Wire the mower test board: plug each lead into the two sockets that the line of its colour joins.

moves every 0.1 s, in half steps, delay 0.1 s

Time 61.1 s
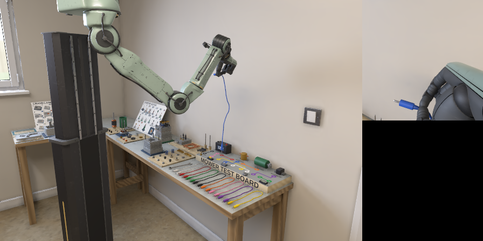C514 R554525616480586548572479566000t522548630i525564631m508555575r486552567e495550548

B509500513
B507500511
B506500509
B505500507
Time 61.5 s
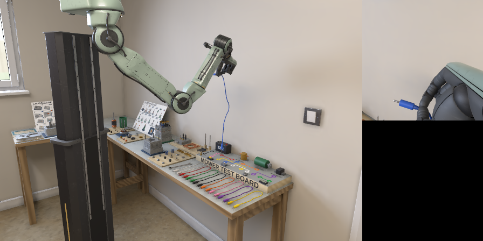C514 R554525620479586547569479569000t522548630i525564631m508555575r486552567e497550549

B504500505
B502500503
hold
B501500501
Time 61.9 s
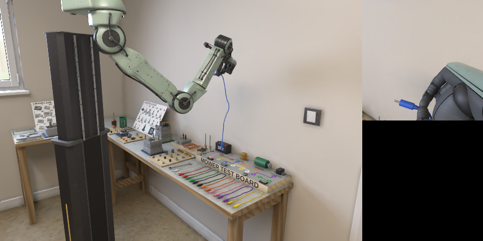C514 R554525621478586547569479570000t522548630i525564631m508555575r486552567e498550550

B503500503
B504500506
B505500508
B507500510
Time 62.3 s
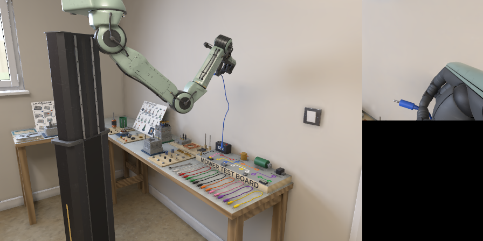C514 R554524622478586547567479571000t522548630i525564631m508555575r486552567e499550551

B508500512
B509500513
B509500514
B510500515
